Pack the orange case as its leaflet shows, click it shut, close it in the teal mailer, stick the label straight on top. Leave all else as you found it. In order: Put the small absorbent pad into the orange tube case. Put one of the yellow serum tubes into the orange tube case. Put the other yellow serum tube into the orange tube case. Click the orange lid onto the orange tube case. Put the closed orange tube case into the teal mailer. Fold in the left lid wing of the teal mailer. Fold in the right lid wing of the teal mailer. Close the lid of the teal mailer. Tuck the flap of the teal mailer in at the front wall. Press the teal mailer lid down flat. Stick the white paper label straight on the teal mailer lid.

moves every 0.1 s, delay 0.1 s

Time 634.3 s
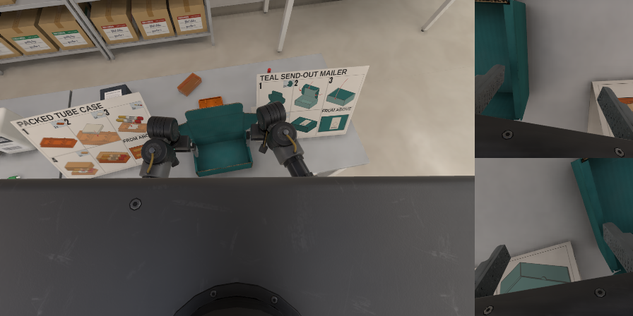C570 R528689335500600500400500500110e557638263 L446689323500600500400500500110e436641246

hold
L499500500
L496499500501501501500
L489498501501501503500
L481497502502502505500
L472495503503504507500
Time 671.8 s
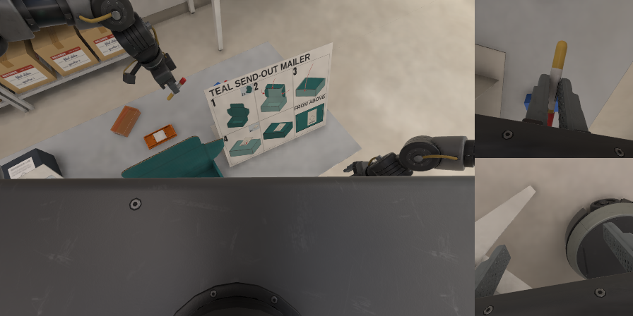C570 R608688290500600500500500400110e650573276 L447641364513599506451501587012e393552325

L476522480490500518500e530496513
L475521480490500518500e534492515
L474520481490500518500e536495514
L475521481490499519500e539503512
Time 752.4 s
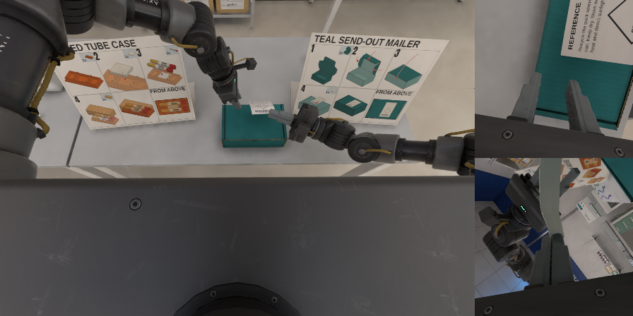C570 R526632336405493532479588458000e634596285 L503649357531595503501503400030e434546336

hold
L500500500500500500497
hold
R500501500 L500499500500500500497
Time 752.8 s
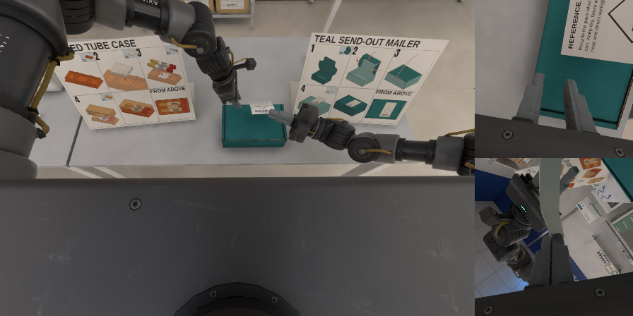C570 R526632336405493532479588458000e634596285 L503649357531595503501503400024e434546336

R500509501500501498500
R501520503500502496500
R501525503499502495500 L500500499
R501525503500501495500
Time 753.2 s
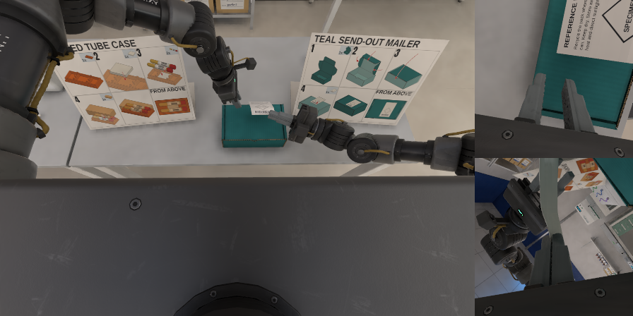C570 R526635336406495533481589458000e633597285 L503649357531595503501503400021e434546336

R500520501500499494500
R500517500500498493500 L500500500
R500515497500497492500
R501516494500496492500
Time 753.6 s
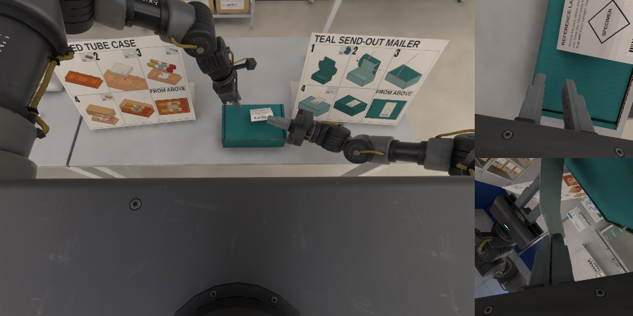C570 R526643337405502532488590458000e632598286 L503649357531595503501503400021e434546336

R501517492500496492500e499494507 L508503498
R501517492500497494500 L518507496
R500517492500498496500 L532512494
R500516493500499498500 L540515493
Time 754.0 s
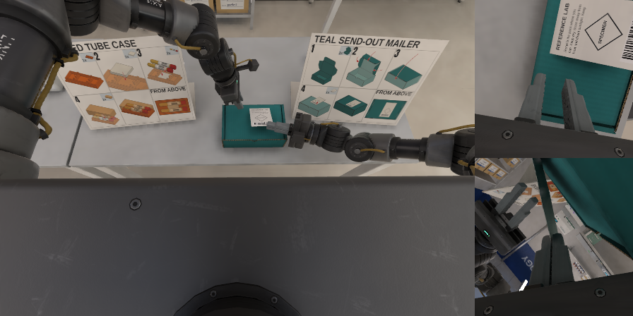C570 R527650335405511528498591458000e632597288 L506650356531595503501503400021e437548336

R500512495 L540514493
L533513493
L521511496
L510512497
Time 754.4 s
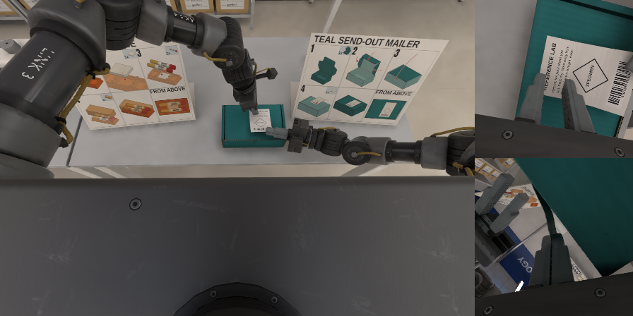C570 R526655333405513527500591458000e630599288 L519655354530595503501503400021e449554334

L502512500
L500512500
L500508501
hold
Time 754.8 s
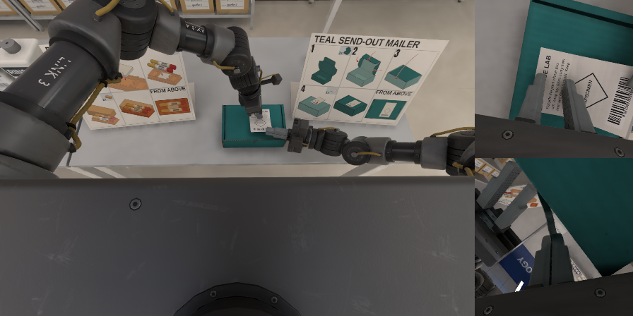C570 R527655333405513527500591458000e630599288 L522660353531595503501503400021e453558333

hold
R500500499500500500516
hold
hold
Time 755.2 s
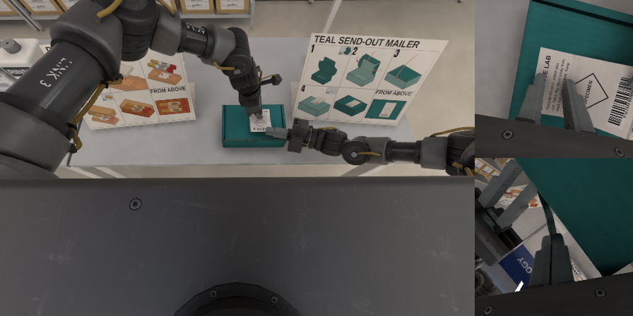C570 R527655333405513527500591458000e630599288 L523660353531595503501503400021e453558334

hold
hold
R501498491
R502498483
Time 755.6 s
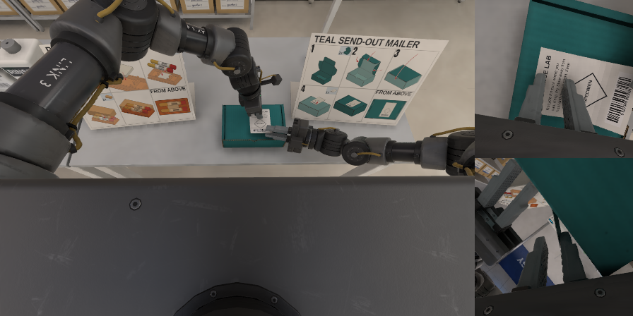C570 R527655333405513527500591458016e630599288 L522660353531595503501503400021e453558334

R502497475
R502496472500500500513
R503487472
R505477474500500500524
